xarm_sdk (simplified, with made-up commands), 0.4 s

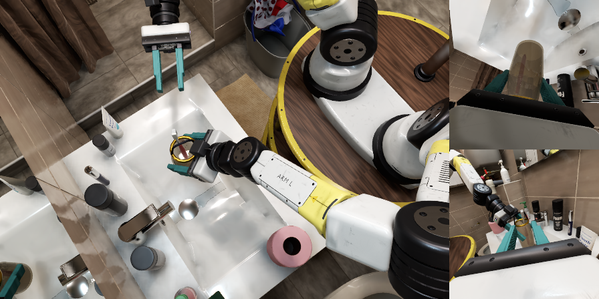R 470 -307 202, 50 85 -16, 86 -51 -1, 38. L 531 -189 101, 35 -60 -72, 86 50 0, 74. Camera 601 91 974, -18 -25 -95, -81 58 0
right.set_servo_cartesian([470.3, -307.3, 201.7, -175.5, -80.9, 55.2])
right.set_gripper_position(291)
left.set_servo_cartesian([531.4, -188.5, 101.1, 179.9, 43.9, 120.1])
left.set_gripper_position(576)

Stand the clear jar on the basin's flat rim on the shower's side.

right.set_servo_cartesian([431.6, -396.3, 236.4, -178.5, -69.9, 51.3])
right.set_gripper_position(369)
left.set_servo_cartesian([531.5, -188.6, 101.2, 179.9, 43.9, 120.1])
left.set_gripper_position(547)
